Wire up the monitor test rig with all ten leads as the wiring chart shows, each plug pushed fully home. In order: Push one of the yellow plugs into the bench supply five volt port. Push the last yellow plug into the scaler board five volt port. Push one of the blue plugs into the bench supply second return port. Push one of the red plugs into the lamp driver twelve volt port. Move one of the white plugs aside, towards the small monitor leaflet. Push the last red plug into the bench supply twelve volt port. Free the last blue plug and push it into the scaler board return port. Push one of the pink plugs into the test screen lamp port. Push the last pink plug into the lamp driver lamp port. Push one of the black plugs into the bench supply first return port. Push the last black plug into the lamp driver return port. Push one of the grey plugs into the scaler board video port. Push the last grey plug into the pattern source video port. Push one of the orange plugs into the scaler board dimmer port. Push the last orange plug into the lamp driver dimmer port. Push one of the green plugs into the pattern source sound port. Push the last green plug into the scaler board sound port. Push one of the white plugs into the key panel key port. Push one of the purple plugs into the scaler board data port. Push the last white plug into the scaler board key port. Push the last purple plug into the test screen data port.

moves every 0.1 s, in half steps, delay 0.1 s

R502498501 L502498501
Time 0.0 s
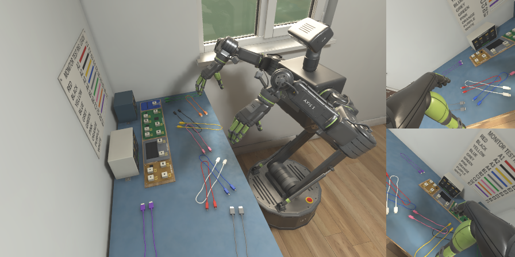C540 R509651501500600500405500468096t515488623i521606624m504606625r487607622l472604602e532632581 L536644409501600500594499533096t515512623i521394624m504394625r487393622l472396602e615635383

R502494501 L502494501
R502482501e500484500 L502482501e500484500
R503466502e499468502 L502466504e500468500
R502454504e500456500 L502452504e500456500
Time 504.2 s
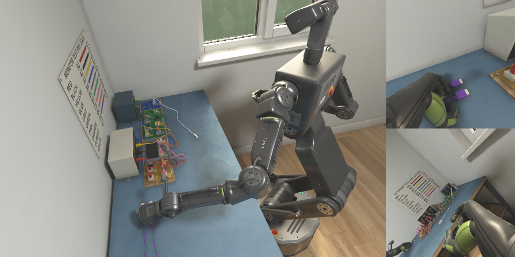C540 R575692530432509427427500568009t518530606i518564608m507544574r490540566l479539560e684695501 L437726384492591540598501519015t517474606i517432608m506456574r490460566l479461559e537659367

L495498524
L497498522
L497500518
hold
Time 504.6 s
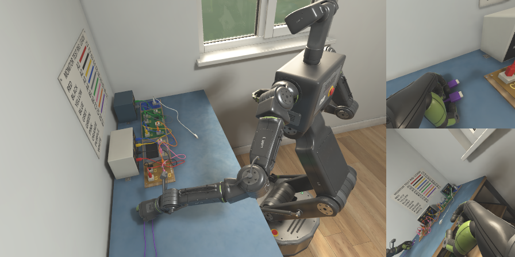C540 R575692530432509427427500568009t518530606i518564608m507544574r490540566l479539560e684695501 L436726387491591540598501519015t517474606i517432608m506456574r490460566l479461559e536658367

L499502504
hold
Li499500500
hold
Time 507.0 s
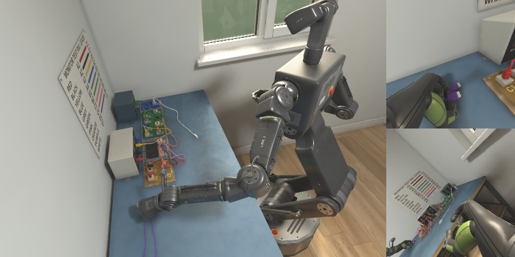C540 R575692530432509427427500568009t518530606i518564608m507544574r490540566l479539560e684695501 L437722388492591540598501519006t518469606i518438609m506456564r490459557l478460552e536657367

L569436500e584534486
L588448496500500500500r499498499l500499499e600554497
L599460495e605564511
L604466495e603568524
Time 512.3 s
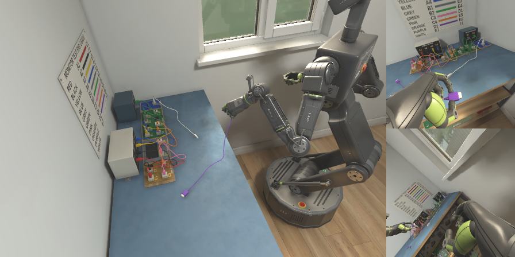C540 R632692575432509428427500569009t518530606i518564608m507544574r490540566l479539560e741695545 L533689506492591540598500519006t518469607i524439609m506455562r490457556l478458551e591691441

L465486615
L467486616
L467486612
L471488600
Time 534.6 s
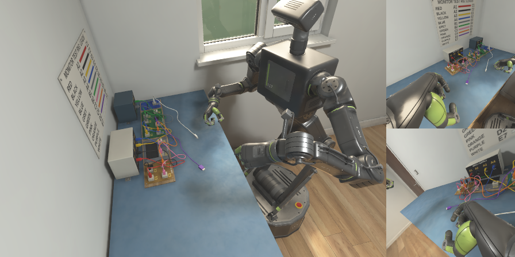C540 R509701494543548424413498450012t518528606i518566608m507544574r490540566l479539560e571695585 L538654389507587549599500487015t517474606i517432608m507456574r490460566l478461560e620655368

R399534539556492532500
R403538537548492529500
R412542534541494524500
R430542529528496515500
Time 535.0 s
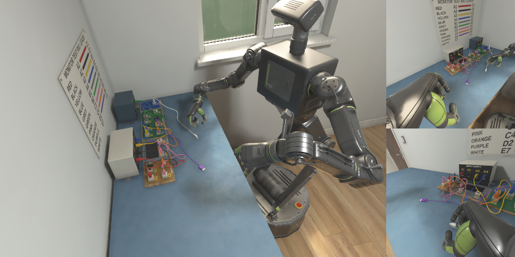C540 R490709501534577446416499445012t518528606i518566608m507544574r490540566l479539560e554690588 L538654389507587549599500487015t517474606i517432608m507456574r490460566l478461560e620654368

R449536523517498510500
R474520513
R492504504
hold
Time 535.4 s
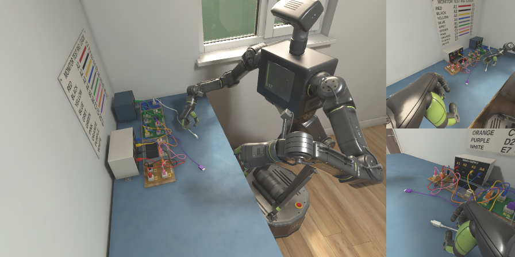C540 R480716506530584456417500444012t518528606i518566608m507544574r490540566l479539560e545688587 L538654389507587549599500487015t517474606i517432608m507456574r490460566l478461560e620654368

hold
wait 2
R504498501e503506495
R506496499
hold
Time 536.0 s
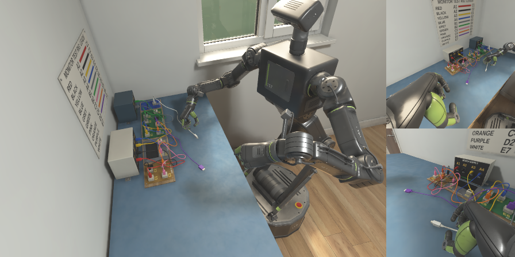C540 R480716506530585456417500444012t518528606i518566608m507544574r490540566l479539560e546689586 L538654389507587549599500487015t517474606i517432608m507456574r490460566l478461560e620655368

hold
hold
R510502483500502500500
R521508463
R525516454500504500500
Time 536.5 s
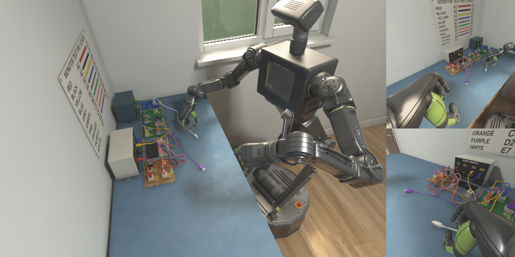C540 R481716504530585456417500445012t518528606i518566608m507544574r490540566l479539560e546689585 L538654389507587549599500487015t517474606i517432608m507456574r490460566l478461560e620655368

R523522457
R516526474
R507524493
R507516505
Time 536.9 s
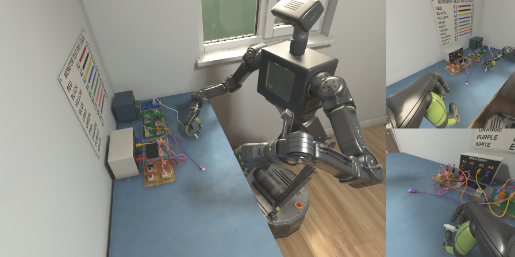C540 R485721496529585455416500446012t518528606i518566608m507544574r490540566l479539560e548693581 L538654389507587549599500487015t517474606i517432608m507456574r490460566l478461560e620655368

R509504509
R510496507
R510494507
R511496508
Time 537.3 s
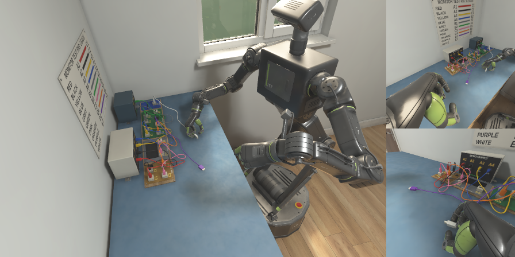C540 R487723496529585455416500446012t518528606i518566608m507544574r490540566l479539560e550693582 L538654389507587549599500487015t517474606i517432608m507456574r490460566l478461560e620655368

R511496508
R510496507
hold
R503498502
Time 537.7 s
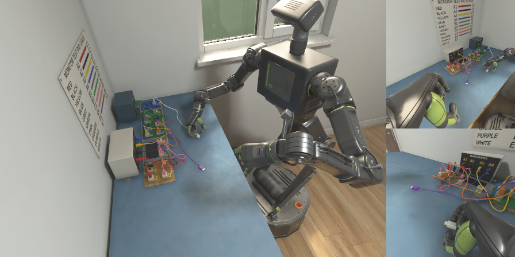C540 R489722498529585455416500446012t518528606i518566608m507544574r490540566l479539560e552693583 L538654389507587549599500487015t517474606i517432608m507456574r490460566l478461560e620655368

hold
hold
R494498501500496500500
R487500501499490502500
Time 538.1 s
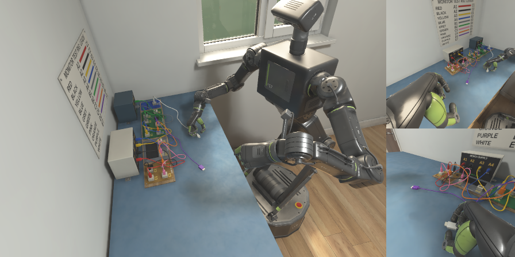C540 R489722498529585456416500445012t518528606i518566608m507544574r490540566l479539560e551693583 L538654389507587549599500487015t517474606i517432608m507456574r490460566l478461560e620655368

R490506500
R494510501500498500500
R502512501
R502508501
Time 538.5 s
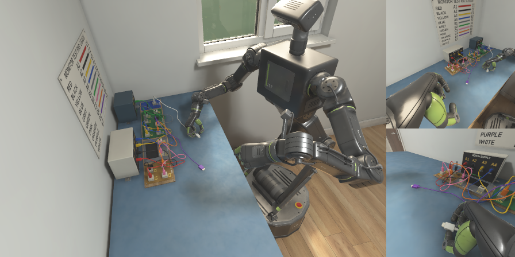C540 R487724498531585456418500443012t518528606i518566608m507544574r490540566l479539560e549692583 L538654389507587549599500487015t517474606i517432608m507456574r490460566l478461560e620655368

hold
R502500501
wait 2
Rt500505500i500495500
hold
Ri500495500
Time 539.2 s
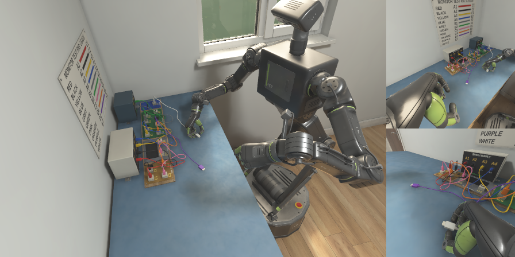C540 R487725498530585456418500443009t518530607i518564608m507544574r490540566l479539560e549693583 L538654389507587549599500487015t517474606i517432608m507456574r490460566l478461560e620655368

Ri501495500
Rt500502500i501495500
Rt500500499i501498499
Rt500505497i501494497m500499497r500500498l500500498
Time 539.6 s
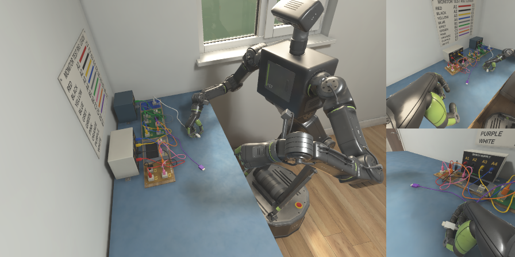C540 R487725498530585456418500443005t518532607i518560608m507544574r490540566l479539560e549693583 L538654389507587549599500487015t517474606i517432608m507456574r490460566l478461560e620655368

Rt501510495i502490495r500500497
Rt500508497i501492497m500500497r500500497l501500497
Ri501492496m500500497r500500497
Rm500500497r500500497l501500498
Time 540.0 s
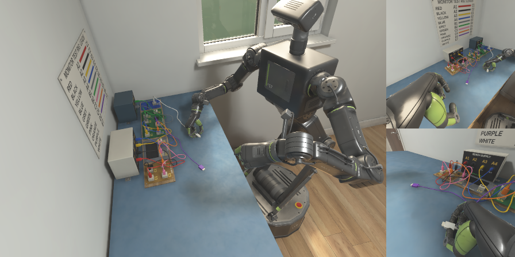C540 R487725498530585456418500443004t518533606i519559608m507543571r490540564l479540557e549693583 L538654389507587549599500487015t517474606i517432608m507456574r490460566l478461560e620655368

Rt501509496i501490495m500500497r500500497l500500498
Rt501510495m500500497r500500497l500500498
R502486501t501514493i502486492m500500497l500500498
R500462503500498503500t501515492i503485491m500500497r500501497l500501498
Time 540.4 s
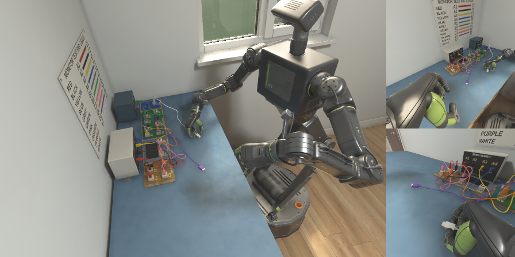C540 R487725498530585456418500443004t518533606i518559608m507544568r490540560l479540554e549693583 L538654389507587549599500487015t517474606i517432608m507456574r490460566l478461560e620655368

R492436514499494512500t501513493i500486492m500500497l500501498
R482424536498490523500t501509496i497491495r500501498l500501498
R470430560500484534500t501507497i496493496m500501498r500501498
R459452582503478541500t502508496i494493496l500501499e508462547
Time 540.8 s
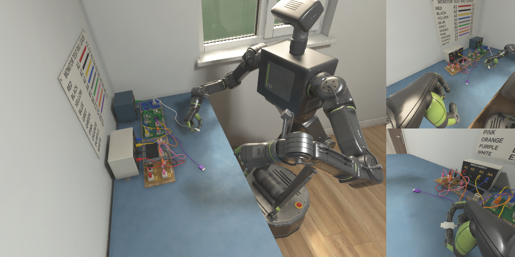C540 R484712503522588458422490438003t517533607i523559608m507544564r490541557l478541552e547686590 L538654389507587549599500487015t517474606i517432608m507456574r490460566l478461560e620655368

R451470593504474547500t501507497m500501499r500501499e515468540
R450480595506472551500t501509496i501490495r499502499e518474533
R453484594509472553500t501510495i501489494e517482524
R456486589511470554500t501512494i501488493e514490515
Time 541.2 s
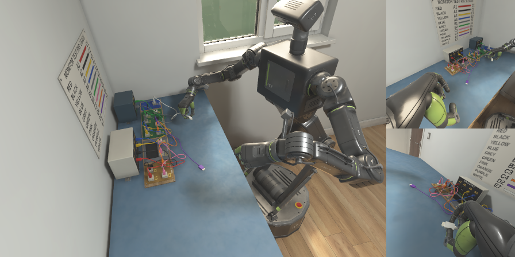C540 R474706520501593463439471426004t517533607i519559609m507545563r490542556l478542551e550681596 L538654389507587549599500487015t517474606i517432608m507456574r490460566l478461560e620654368

R457486585515470552500t501510495i501489494e505496506
R455486581519470553500t501509496i502490495
R448488576522470552500t501507497i502492496
R440490570523472551500
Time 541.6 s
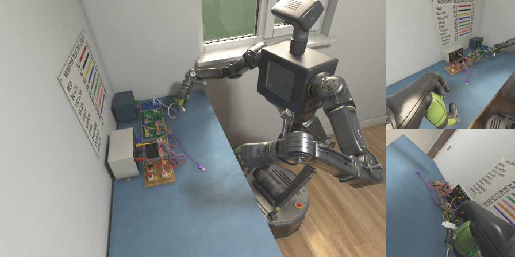C540 R462703541468590470475462411004t517533607i518559609m507545562r490543556l478542551e551679598 L538654389507587549599500487015t517474606i517432608m507456574r490460566l478461560e620655368

R427490561526474550500
R416490553529474550500
R407494542530476548500t501508496i501491495
R400500530529478542500
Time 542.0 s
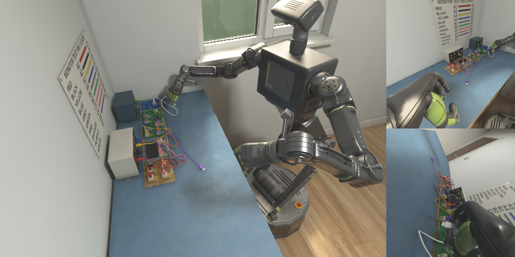C540 R444700554442578478505476403004t518533607i519559609m507545562r490543556l478542551e539677595 L538654389507587549599500487015t517474606i517432608m507456574r490460566l478461560e620655368

R402514521527482539500t501510495i502490494
R411534511522488531500t501511494i502488493
R433548501517492522500t501513493i502487492
R455550495509496511500t501514493i501486492
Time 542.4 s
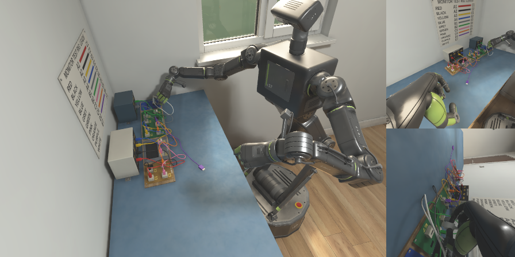C540 R423705558426565483520496402004t518533607i519559609m507545562r490543556l478542551e524674584 L537654389507587549599500487015t517474606i517432608m507456574r490460566l478461560e620655368

R477538494t502516492i502484491
R493518495i498485491
R501502498502500501500t502514493i497487492
Rt501510495i502489494
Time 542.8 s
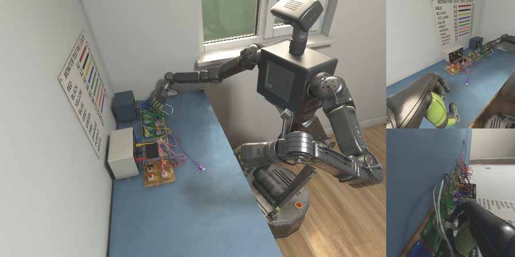C540 R418712558424563483521499402004t517533607i518559609m507545562r490543556l478542551e520674580 L537654389507587549599500487015t517474606i517432608m507456574r490460566l478461560e620654368

Rt501508496i502491495
hold
R502496501498502503500
R502496504496502509500
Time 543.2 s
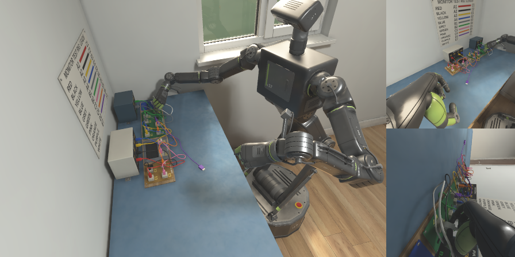C540 R418712558424563484521500402004t517533607i518559609m507545562r490543556l478542551e520674580 L538654389507587549599500487015t517474606i517432608m507456574r490460566l478461560e620655368

R504498505494500515500
R504498505494502518500
R502496504493502517500
R502496504494500515500
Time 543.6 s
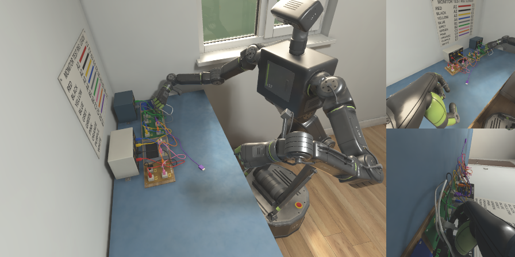C540 R418711559417554482520498402004t517533607i519559609m507545562r490543556l478542551e524678580 L538654389507587549599500487015t517474606i517432608m507456574r490460566l478461560e620655368

R502498504495500511500
hold
hold
hold
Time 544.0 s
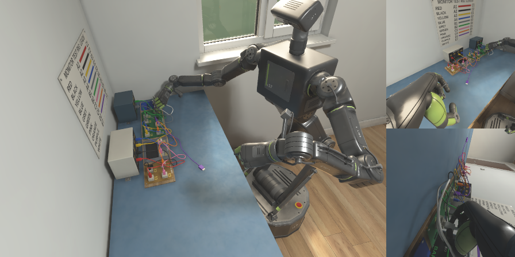C540 R418711559414548481520496402004t517533607i519559609m507545562r490543556l478542551e525680579 L538654389507587549599500487015t517474606i517432608m507456574r490460566l478461560e620655368

hold
R503496500
R501494498
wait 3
R503498500t501512494i502488493
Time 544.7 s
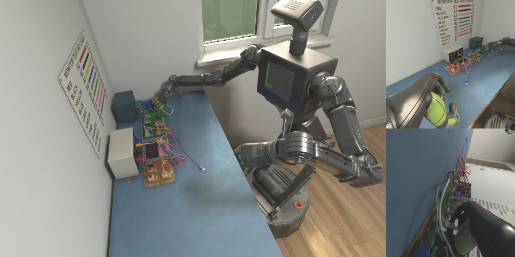C540 R418711559414548481520496402004t517533607i519559609m507545562r490543556l478542551e525680579 L538654389507587549599500487015t517474606i517432608m507456574r490460566l478461560e620655368

Rt501513494
Ri502487493
R501498498
hold
hold
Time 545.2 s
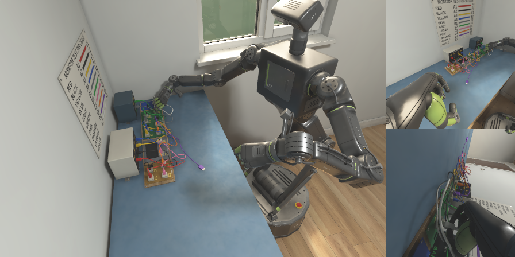C540 R418711559414548481520496402004t517533607i518559609m507545562r490543556l478542551e525680579 L538654389507587549599500487015t517474606i517432608m507456574r490460566l478461560e620655368

R503498500
R503500500
R503502500
R503504500
R503506500
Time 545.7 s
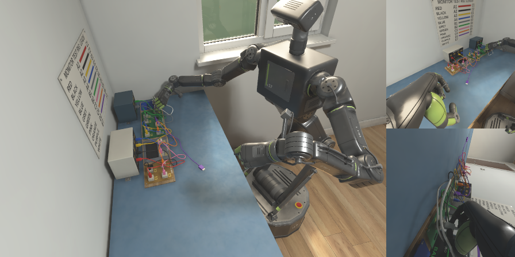C540 R418711559414548481520496402004t517533607i518559609m507545562r490543556l478542551e525680579 L538654389507587549599500487015t517474606i517432608m507456574r490460566l478461560e620655368

R503506500t502515492i503485491
Rt503518490i504483489
Rt504520489i504481487
R504504501t504522487i504479485
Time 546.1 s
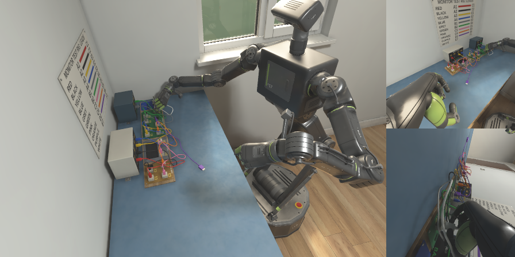C540 R418712558414548481520496402004t516533607i518559609m507545562r490543556l478542551e525680579 L538654389507587549599500487015t517474606i517432608m507456574r490460566l478461560e620655368

Rt505524485i506477483
R503504500t505525484i506476482
hold
R503502500497500498500
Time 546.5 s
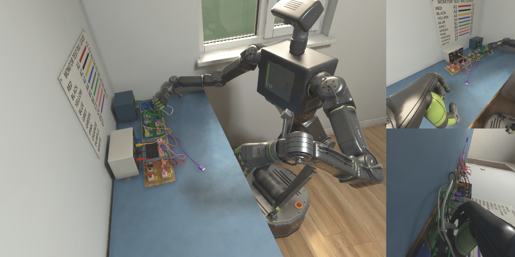C540 R418712558414547481520496402004t516533607i518559609m507545562r490543556l478542551e525680579 L538654389507587549599500487015t517474606i517432608m507456574r490460566l478461560e620655368

R503500500494500498500
R501500498494500498500
R501502498494500498500
R502506497
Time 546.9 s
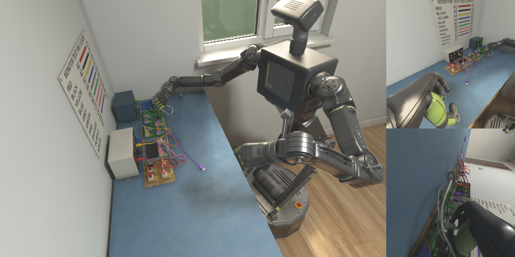C540 R418712558415548479520493402004t515533607i518559609m507545562r490543556l478542551e524680578 L538654389507587549599500487015t517474606i517432608m507456574r490460566l478461560e620655368

R504510498
hold
hold
hold
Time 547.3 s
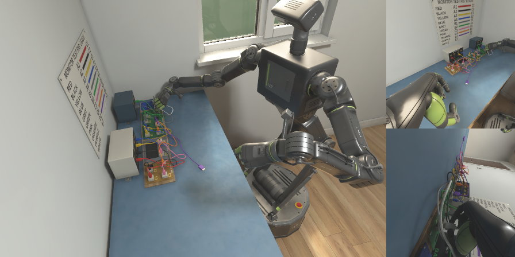C540 R418712558415547479520491402004t515533607i518559610m507545562r490543556l478542551e524680578 L538654389507587549599500487015t517474606i517432608m507456574r490460566l478461560e620655368

R503510500
R503512500
R503516500
R503518500
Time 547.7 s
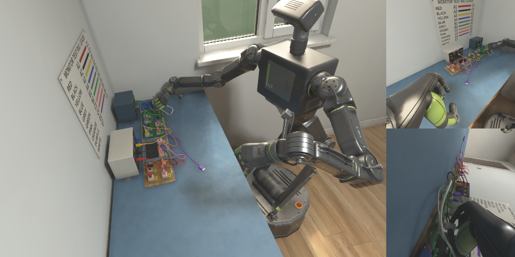C540 R418712558414547479520491402004t514533607i518559610m507545562r490543556l478542551e524680577 L538654389507587549599500487015t517474606i517432608m507456574r490460566l478461560e620655368

R504520501
R504520501
R503520500
R503520500
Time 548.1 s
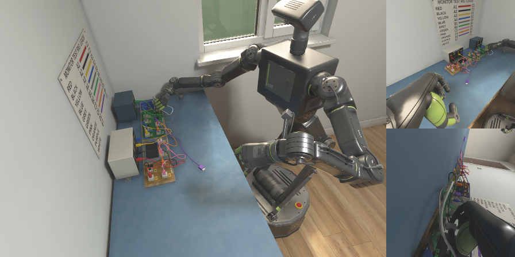C540 R418713558414547479520491402003t513534606i518559610m507545562r490543556l478542551e524680577 L538654389507587549599500487015t517474606i517432608m507456574r490460566l478461560e620655368

hold
hold
hold
R503516502499500494500
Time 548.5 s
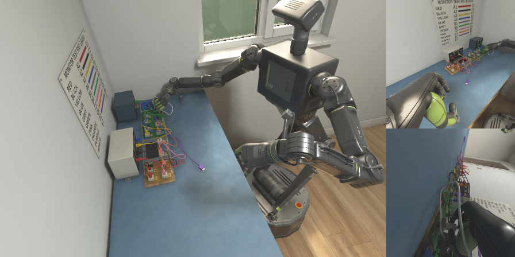C540 R418713558414547479520491402003t513534606i518559610m507545562r490543556l478542551e523680577 L538654389506587549599500487015t517474606i517432608m507456574r490460566l478461560e620655368

R502512504497500493500
R502508504496500495500
R502510504497500498500
R503514502
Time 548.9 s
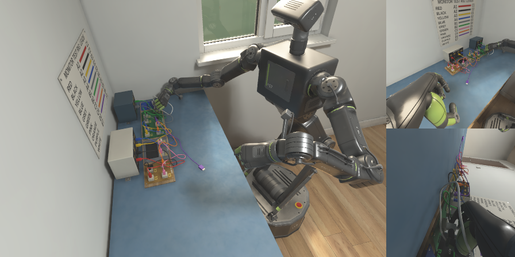C540 R418714558416549478519489403003t513534606i518559610m507545562r490543556l478542551e523679577 L538654389507587549599500487015t517474606i517432608m507456574r490460566l478461560e620655368

R504518501498500499500
R504520501
hold
hold
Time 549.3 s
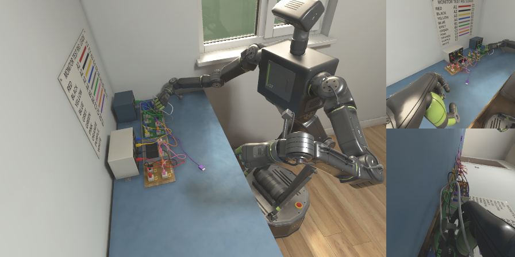C540 R417714558415548477519487403003t513534606i518559610m507545562r490543556l478542551e522679576 L538654389506587549599500487015t517474606i517432608m507456574r490460566l478461560e620655368

R504518501502498497500
R504516501503498495500
R503510502510500497500
R503502502517500500500
R503496502520500502500
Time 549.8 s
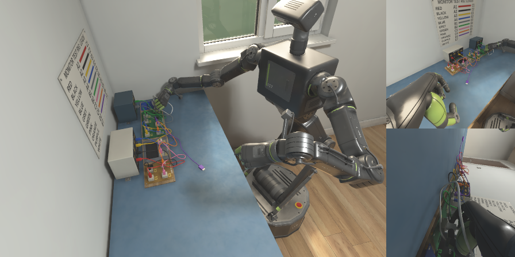C540 R417714558416550479519491402004t514534607i518559610m507545562r490543556l478542551e522679577 L538654389507587549599500487015t517474606i517432608m507456574r490460566l478461560e620655368

R502492504521500505500
R502490504514500505500
Rt505523485i505477483
Rt505525483i506476481
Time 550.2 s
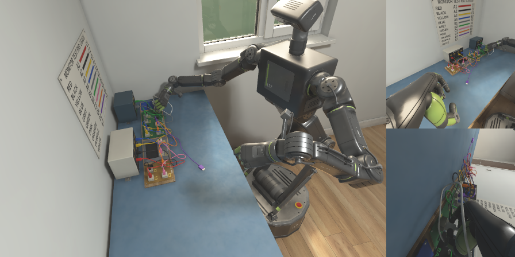C540 R417714558415551485520503402004t516533607i518559610m507545562r490543556l478542551e525680579 L537654389507587549599500487015t517474606i517432608m507456574r490460566l478461560e620655368

hold
Ri505476482
R502496504t503518489i504482487m500500503r500499502l500499501
Rt502506496i501495495m500499506r500498506l501499503
Rt501496499i499506498m500499510r501497507l501497506
R503496502t501494499i499507498m500499508r500498507l501498507
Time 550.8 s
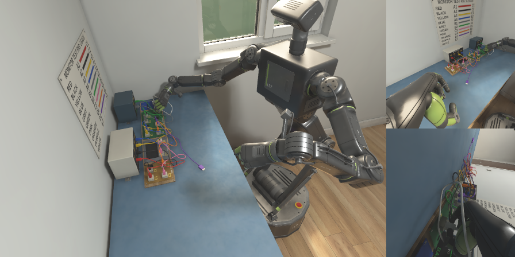C540 R417714559415550485520503402004t517533607i518560609m507544567r490541560l478541553e525680579 L538654389507587549599500487015t517474606i517432608m507456574r490460566l478461560e620654368

Rt500493501i499507499m499500505
R506494502t500497501i500503500r500500502
R510492503m500500501r500500502l500500501
R515488503i500499500e516500519
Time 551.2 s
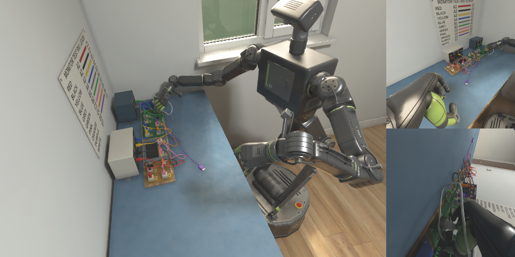C540 R418713559415550485519503402013t517527607i517567607m506543574r490540565l479539559e526680580 L538654390507587549599500487015t517474606i517432608m507456574r490460566l478461560e620654368

R524480505t500500499
R530478506
R521484505
hold
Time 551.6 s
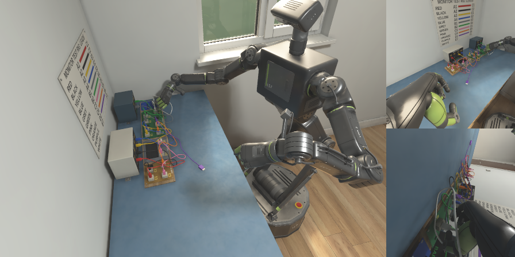C540 R422710560415550485520503402012t518527606i517566608m506543574r490540566l478539559e531680585 L538654389507587549599500487015t517474606i517432608m507456574r490460566l478461560e620655368

R501496498500500500500
hold
hold
R515474503t500498500i500502500
